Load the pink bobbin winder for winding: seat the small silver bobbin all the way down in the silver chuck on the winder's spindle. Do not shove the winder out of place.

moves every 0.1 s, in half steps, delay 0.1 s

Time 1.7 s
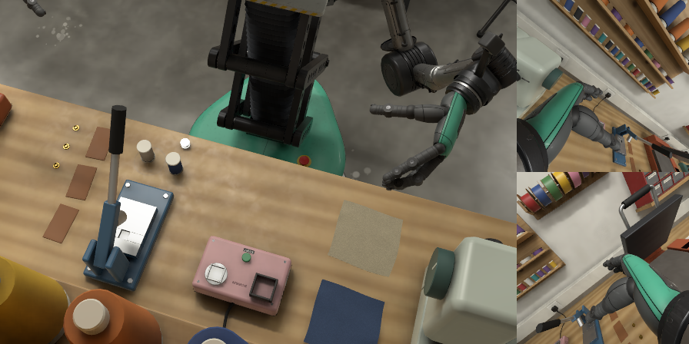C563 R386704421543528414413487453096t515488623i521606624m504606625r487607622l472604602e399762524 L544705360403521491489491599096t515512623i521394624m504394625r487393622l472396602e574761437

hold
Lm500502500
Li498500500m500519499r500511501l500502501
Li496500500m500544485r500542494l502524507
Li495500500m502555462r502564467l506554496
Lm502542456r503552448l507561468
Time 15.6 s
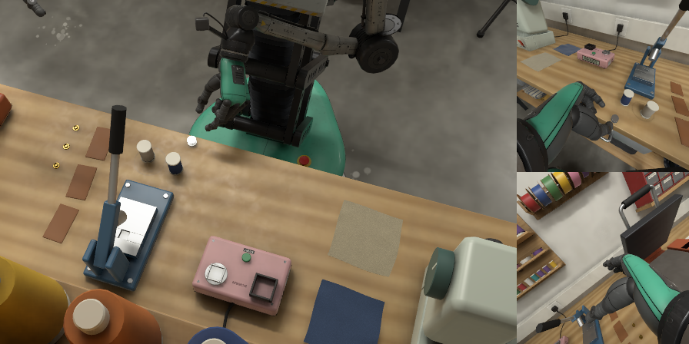C563 R386704421543528414413487453096t515488623i521606624m504606625r487607622l472604602e399762524 L465774416439573469455500589020t515478624i515428625m506457574r491460566l479461559e559778465

L465536474
L470544478
L480544485e497500494
L491536493
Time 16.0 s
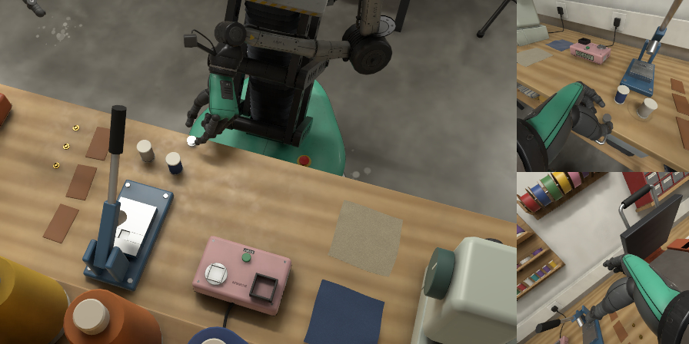C563 R386704421543528414413487453096t515488623i521606624m504606625r487607622l472604602e399762524 L459782412439573469455500589020t515478624i515428625m506457574r491460566l479461559e556778464

L498526498
hold
L500504500
hold
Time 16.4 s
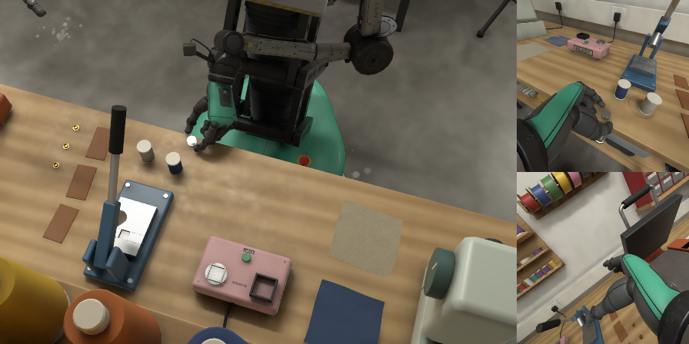C563 R386704421543528414413487453096t515488623i521606624m504606625r487607622l472604602e399762524 L458787411439573469455500589020t515478624i515428625m506457574r491460566l479461559e556778464

hold
Lt500499500i500501500
L498498500t500496500i500503500
hold
Li500503500
Lt500497500i500503500
Li500503500
Lt500497500i500503500
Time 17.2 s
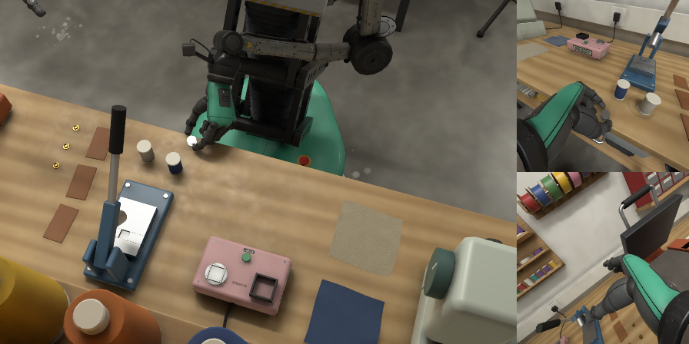C563 R386704421543528414413487453096t515488623i521606624m504606625r487607622l472604602e399762524 L458787411439573469455500589014t515473624i515432625m506457574r491460566l479461559e556778464

Lt500497500i500503500
Lt500497500i500503500
Lt500497500i500504500
Lt500497500
Lt500497500
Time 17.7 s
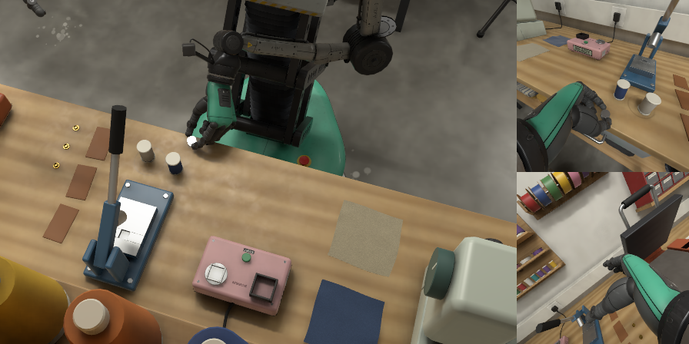C563 R386704421543528414413487453096t515488623i521606624m504606625r487607622l472604602e399762524 L458787411439573469455500589008t515469624i515436626m506457574r491460566l479461559e556778464

Lt500498499i500503499
L500492502t500496499i500506498m500500497r499500497l500500498
L500482500
L501466494t500494499i501506499m500500497r500500497l501500497
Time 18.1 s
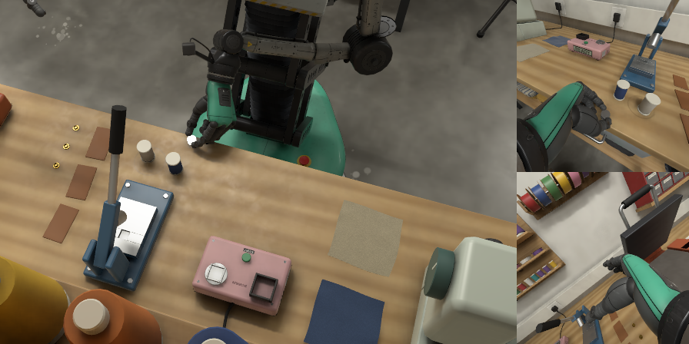C563 R386704421543528414413487453096t515488623i521606624m504606625r487607622l472604602e399762524 L458786411439573469455500590007t515469624i515437625m506457572r490460565l479461558e556778464

L503452488m500500497r500500497
L506432481m500500497l501499498e485494476
L512422471m500500497r500499497l500499498e482490468
L521432446500498500500e486488464
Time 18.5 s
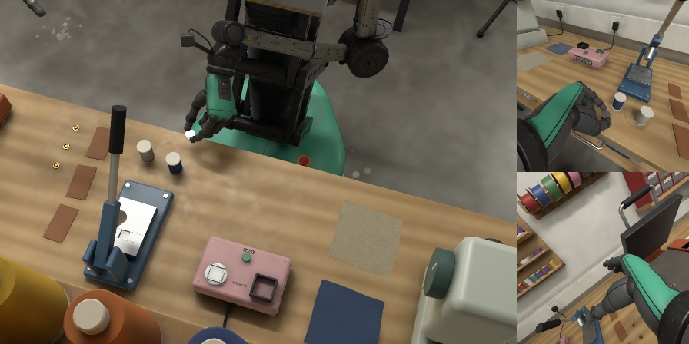C563 R386704421543528414413487453096t515488623i521606624m504606625r487607622l472604602e399762524 L459774408439573469455500590007t515469624i516438626m506456569r490460561l479460555e553777461

L529454425500496500500e503484454
L537476410500496500500m500499498r500499499l500500499e518482452
L540488402500496500500e521482458
L542494400500494500500e518484466
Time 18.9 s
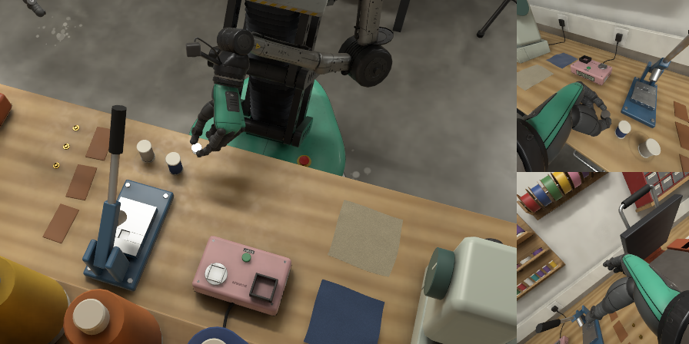C563 R386704421543528414413487453096t515488623i521606624m504606625r487607622l472604602e400762524 L465766392440573468454500589007t515469624i516438626m506456567r490459559l478460554e553774452

L540494402500494502500e516484468
L540494402500494502500e514482469
L542494402500494500500e512480469
L542494400498494500500e508478467
